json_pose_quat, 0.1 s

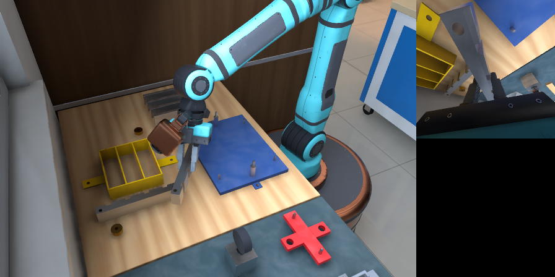R 645 -32 104, 35 23 -91, -55 83 0, 24. Camera 1054 467 765, -53 -54 -66, -71 70 0
{"arm": {"position": [0.645, -0.032, 0.104], "rotation": [0.206, -0.281, 0.935, 0.061], "gripper": 0.024}}

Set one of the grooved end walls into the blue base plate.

{"arm": {"position": [0.586, -0.058, 0.106], "rotation": [0.197, -0.414, 0.884, 0.092], "gripper": 0.000}}
